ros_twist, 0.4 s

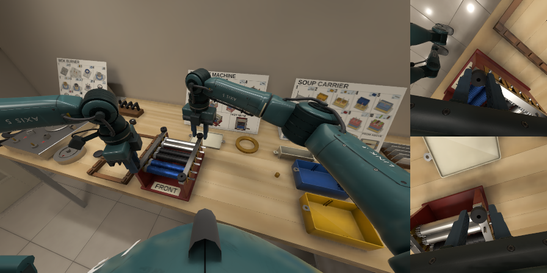R 520 20 137, -1 1 -100, -32 -95 0, 34. L 373 222 138, 0 1 -100, 99 17 0, 24. Base. Head 0 42. Camera 113 0 494, 74 0 -67, 0 -100 0

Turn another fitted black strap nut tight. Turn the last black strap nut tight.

right_twist: {linear: {x: 0.000, y: 0.000, z: 0.000}, angular: {x: 0.00, y: 0.00, z: 0.30}}
right_gripper: {position: 0.001}
left_twist: {linear: {x: 0.000, y: 0.000, z: 0.000}, angular: {x: 0.00, y: 0.00, z: 0.00}}
left_gripper: {position: 0.000}
cmd_vel: {linear: {x: 0.000, y: 0.000}, angular: {z: 0.000}}
head: {pan: 0.00, tilt: 0.00}
